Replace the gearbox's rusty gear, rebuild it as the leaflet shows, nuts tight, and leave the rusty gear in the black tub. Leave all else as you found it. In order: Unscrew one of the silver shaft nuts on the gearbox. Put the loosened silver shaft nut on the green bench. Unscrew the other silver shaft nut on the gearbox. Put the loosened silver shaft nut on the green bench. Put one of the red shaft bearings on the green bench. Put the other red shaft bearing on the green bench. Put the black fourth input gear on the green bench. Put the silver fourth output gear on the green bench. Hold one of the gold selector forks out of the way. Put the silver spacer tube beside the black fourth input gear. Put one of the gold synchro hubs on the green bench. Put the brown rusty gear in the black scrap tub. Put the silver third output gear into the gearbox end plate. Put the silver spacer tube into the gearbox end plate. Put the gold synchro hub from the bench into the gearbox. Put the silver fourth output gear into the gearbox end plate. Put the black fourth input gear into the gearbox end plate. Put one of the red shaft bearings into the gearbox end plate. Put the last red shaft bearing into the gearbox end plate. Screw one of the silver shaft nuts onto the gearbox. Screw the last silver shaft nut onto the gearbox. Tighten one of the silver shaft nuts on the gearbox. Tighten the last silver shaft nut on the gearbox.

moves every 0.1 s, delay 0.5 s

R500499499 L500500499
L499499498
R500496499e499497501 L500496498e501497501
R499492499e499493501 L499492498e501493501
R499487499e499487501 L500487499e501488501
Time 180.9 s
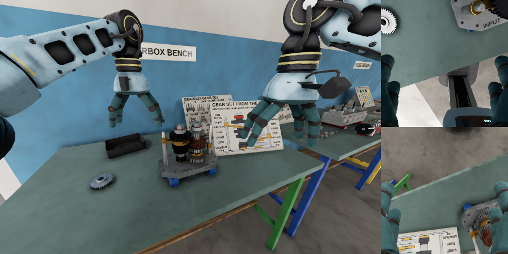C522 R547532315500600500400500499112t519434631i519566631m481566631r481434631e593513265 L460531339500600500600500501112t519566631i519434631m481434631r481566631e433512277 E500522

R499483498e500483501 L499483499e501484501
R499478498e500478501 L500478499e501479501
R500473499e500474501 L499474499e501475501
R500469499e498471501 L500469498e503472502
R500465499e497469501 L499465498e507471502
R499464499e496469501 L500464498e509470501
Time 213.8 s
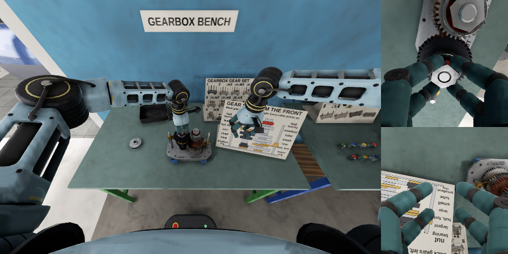C552 R550605327500600500400500499026t519479631i519521631m481521631r481479631e606528279 L487624343500600500539500408006t518513631i519491632m481486631r481510632e426547302 E500552

L500499499500424500500
L500499499501424500500
L500499499500424500500e505491499
L500499499500424500500
L500499499500424500500
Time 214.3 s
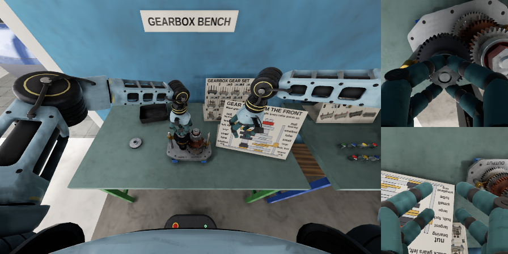C552 R550605327500600500400500499026t519479631i519521631m481521631r481479631e606528279 L487624343500600500599500484000t519509629i519493631m481490630r481508631e427545302 E500552

L500499499500423500500
L500499499500423500500
L500499499500424500500
L500499499500424500500
L500499499500424500500
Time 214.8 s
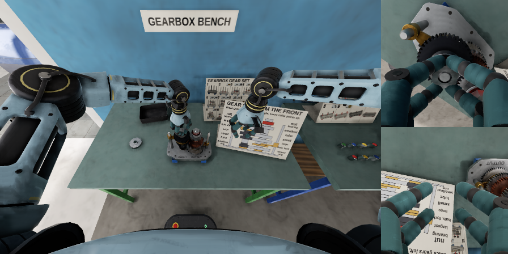C552 R550605327500600500400500499026t519479631i519521631m481521631r481479631e606528279 L487624343500600500574500567000t519509629i519494631m481491630r481508631e429541302 E500552

L500499499500424500500
L499499499500424500500e509490499
L499499499500424500500
L499499499500424500500
L499499499500433500500t499495498i500512495m500510496r500488495
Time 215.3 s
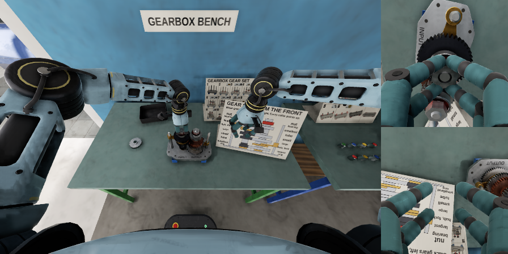C552 R550604327500600500400500499026t519479631i519521631m481521631r481479631e606528279 L487624343500600500472500596000t519509629i519494631m481491630r481508631e430538302 E500552

L499499499500453500500t500499500i500501500m500501500r500499500
L499499499500483500500t500502500i500498500m500498500r500502500
L499499499500519500500t500504500i500496500m500496500r500504500
L499500499500548500500t500510500i500487499m500490500r500511499
L499500499500566500500t499513501i500485499m500488500r500512499
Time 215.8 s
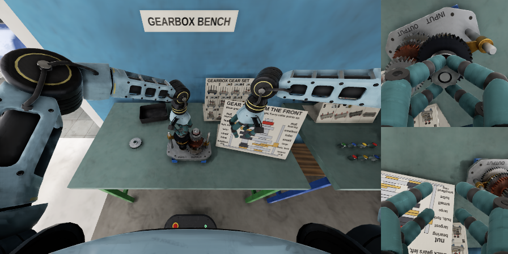C552 R550605327500600500400500499026t519479631i519521631m481521631r481479631e606528279 L487624343500600500404500528000t519509629i519494631m481491630r481508631e433534301 E500552

L499500499500573500500t499509501i500486498m500491500r500511499
L499499499500575500500t499503501i500494500m500496501r500504500
L499499498500576500500t500499501i500500501m500500501
L499499498500576500500i500502501
L499499498500577500500r500499500e496508501
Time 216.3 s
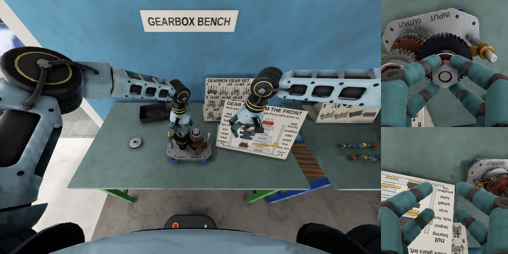C552 R550604327500600500400500499026t519479631i519521631m481521631r481479631e606528279 L487624344500600500404500529014t519516630i519486631m481485630r481515631e433534301 E500552

L499500499500576500500
L499500499501576499500
L499500499500576499500
L499500499500577500500
L499499499500577500500
